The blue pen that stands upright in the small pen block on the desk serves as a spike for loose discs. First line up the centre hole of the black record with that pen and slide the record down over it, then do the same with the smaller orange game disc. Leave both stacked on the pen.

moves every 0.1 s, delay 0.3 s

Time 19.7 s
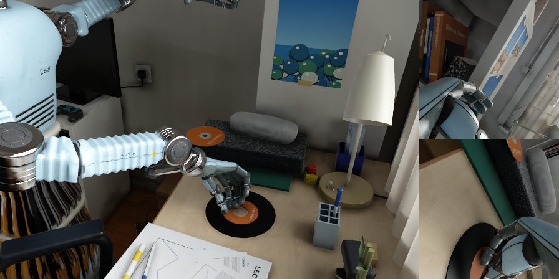C531 R510655428533582452551528582025t516568627i524608627m507610627r489611623l472614606e415590382 L501548508529535411405503470108t516477626i525345627m506345627r489344622l472344603e421564599

R460505511i501504502e482504488
R461505511e483504490
R464505510i501505502
R469503509499499502500
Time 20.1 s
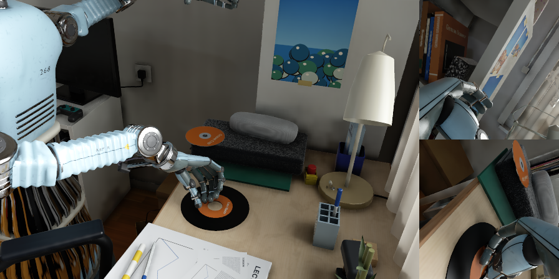C531 R492654433533582452551527582025t516568627i525609627m507610627r489611623l472614606e405591374 L501548508529535411405503470108t516477626i525345627m506345627r489344622l472344603e421564599

R479496506494496501500
R487489505489491500500i500504501
R487490508483487499500
R482496511479484499500i499498499
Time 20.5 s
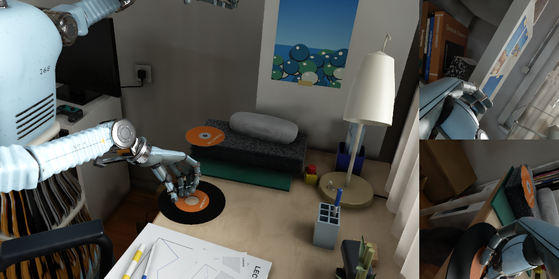C531 R480654437533581452550528582025t516568627i525610628m507610627r489611623l472614606e400592372 L501548508529535411405503470108t516477626i525345627m506345627r489344622l472344603e421564599

R479501513478483499500i500497499
R479502512478483499500i500497499
R479502512478483499500
R479502512478483499500
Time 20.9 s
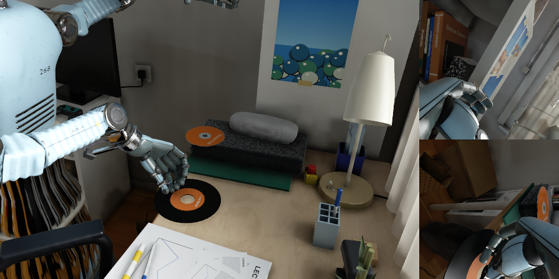C531 R474651440544568442536546581027t516568627i525613628m507610627r489611623l472614606e405588373 L501548508529535411405503470108t516477626i525345627m506345627r489344622l472344603e421564599

R481503510478483498500
R483505508479483498500
R487507505479483499500
R491509503478483499500
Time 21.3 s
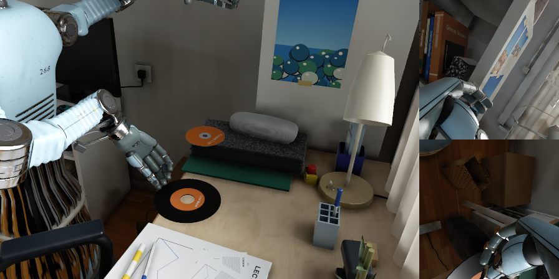C531 R465651445561546436517571568026t516568627i525610627m507610627r489611623l472614606e414586380 L501548508529535411405503470108t516477626i525345627m506345627r489344622l472344603e421564599

R494511501478484498500e520499524
R495511499478484498500
R496513498478483499500
R497515498479483499500
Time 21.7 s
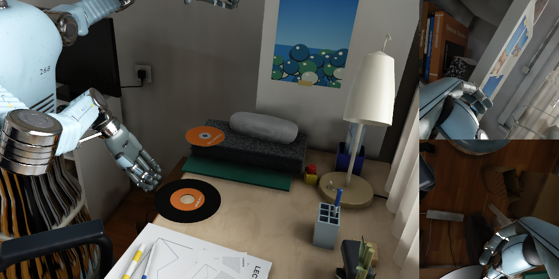C531 R460653448580521445504591540026t516568627i525610627m507610627r489611623l472614606e425586392 L501548508529535411405503470108t516477626i525345627m506345627r489344622l472344603e421564599

R499515498483486499500
R500513498487490499500
R499507499493494500500
R499502500498498500500
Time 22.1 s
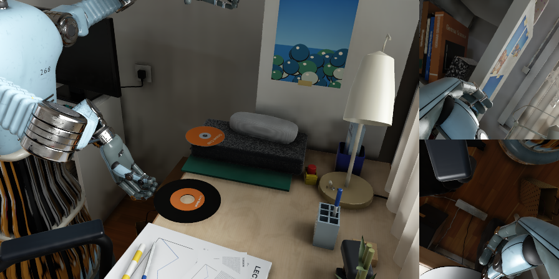C531 R460657448592505460500599512026t516568627i525610627m507610627r489611623l472614606e430587399 L501548508529535411405503470108t516477626i525345627m506345627r489344622l472344603e421564599

hold
hold
R505500498t500504501i500495500m500496500r500495500l501495500
R511500497t500505501i500499500m500499500
